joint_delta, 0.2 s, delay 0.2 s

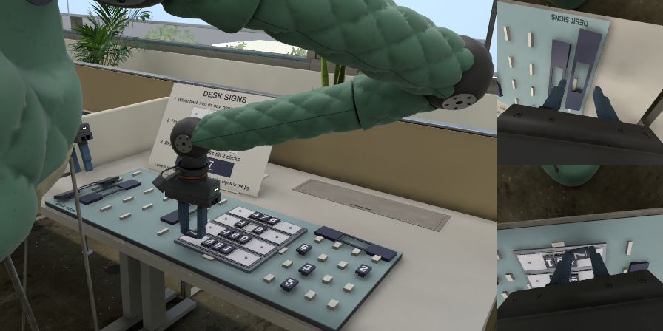R joints 58 60 -101 130 51 -72 100, 462 -241 66, 0 0 -100, 38 92 0, 33. L joints 61 39 -84 90 84 -71 16, 762 134 78, -15 -26 -95, 49 81 -30, 51. Torso joints 817. Camera -483 -435 560, 94 8 -34, 9 -100 3

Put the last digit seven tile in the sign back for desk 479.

R586539451452568552001494 L499500500499500501499500 T501
